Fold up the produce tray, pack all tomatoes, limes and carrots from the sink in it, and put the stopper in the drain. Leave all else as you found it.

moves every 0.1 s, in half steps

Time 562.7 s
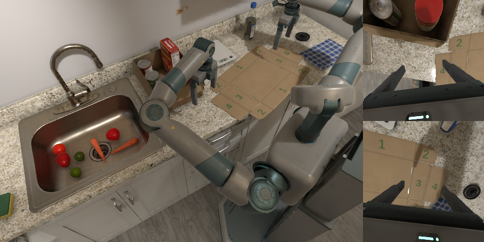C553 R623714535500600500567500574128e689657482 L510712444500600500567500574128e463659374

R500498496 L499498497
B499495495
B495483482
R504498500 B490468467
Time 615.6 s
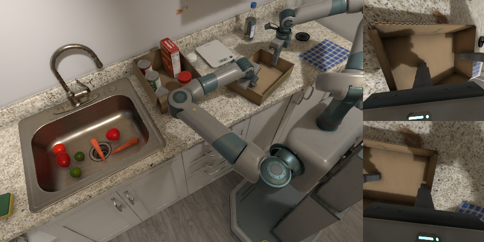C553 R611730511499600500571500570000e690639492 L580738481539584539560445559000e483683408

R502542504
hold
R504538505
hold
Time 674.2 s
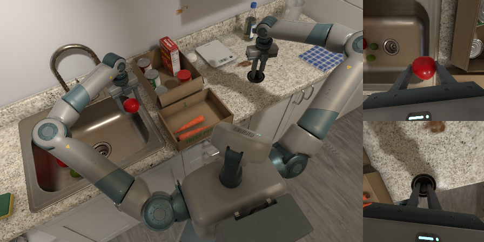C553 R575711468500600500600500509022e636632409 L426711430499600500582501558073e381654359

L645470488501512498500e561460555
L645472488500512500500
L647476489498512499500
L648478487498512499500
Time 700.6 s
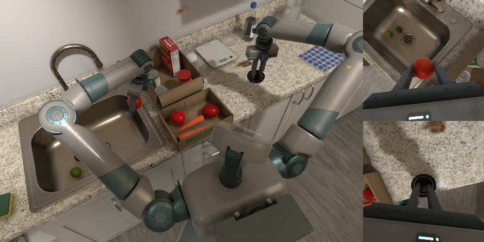C553 R575711468500600500600500509022e636632409 L432702428466594507521500598064e395637363

L649490517500508500500e597472573
L649490517e604474572
L649494517498508499500e607478570
L649494517e612482566
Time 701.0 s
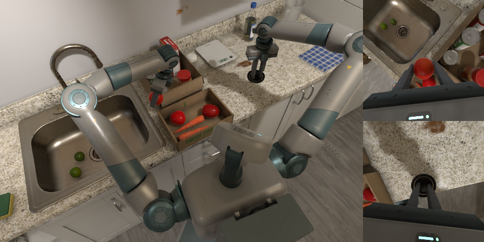C553 R575711468500600500600500509022e636632409 L453700431466594508524501597064e411632374

L650498516501508498500e614488562
L647504516501508498500e615494561
L642518516e613502560
L621552513501506498500e597520560
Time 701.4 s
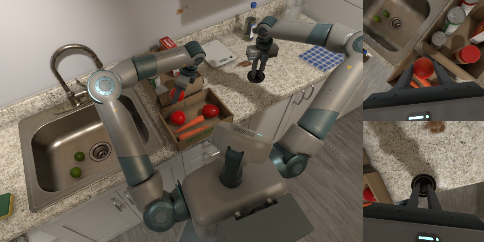C553 R575711468500600500600500509022e636632409 L477701434467594509528501596064e430630383

L595588510e575538558
L559618506e546554556
L530634501e523562552
L511630497e510562547
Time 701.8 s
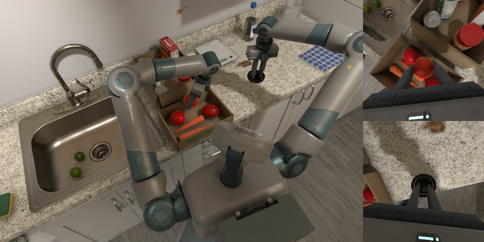C553 R575711468500600500600500509022e636632409 L493717436467594510530501595064e440637392

L503618495e505558540
L500590496
L500566496
L499536497
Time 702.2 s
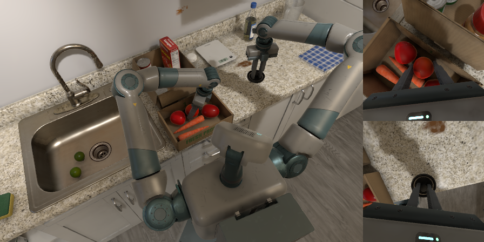C553 R575711468500600500600500509022e636632409 L493733436467594510530500595064e440644397

L499516497
hold
hold
hold
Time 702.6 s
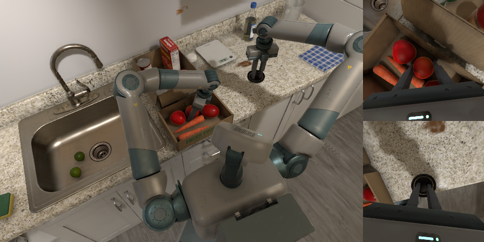C553 R575711468500600500600500509022e636632409 L493736436467594510530500595064e440645398

L499498497
hold
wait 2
L498500499500500500513
L499502497
